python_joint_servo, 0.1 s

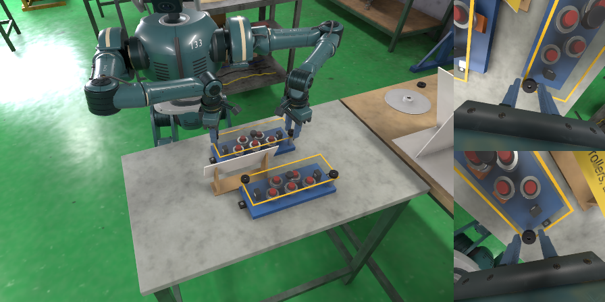R joints 98 -2 -97 108 -84 80 -146, 278 87 946, 0 0 -100, 96 -26 0, 36. L joints 43 91 -45 132 -91 88 151, 303 359 945, 0 1 -100, -94 -34 0, 36. Torso joints 386. Base. Camera 1044 48 1656, -69 7 -72, 14 99 -3
right.servo_j([1.714, -0.029, -1.697, 1.890, -1.471, 1.399, -2.544])
right.gripper.move(0.036)
left.servo_j([0.753, 1.596, -0.793, 2.305, -1.588, 1.538, 2.637])
left.gripper.move(0.036)
torso.move(0.386)
base.move(0.000, 0.000, 0.000)

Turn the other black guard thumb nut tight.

right.servo_j([1.718, -0.032, -1.699, 1.894, -1.477, 1.399, -2.538])
right.gripper.move(0.019)
left.servo_j([0.753, 1.597, -0.793, 2.305, -1.587, 1.537, 2.638])
left.gripper.move(0.019)
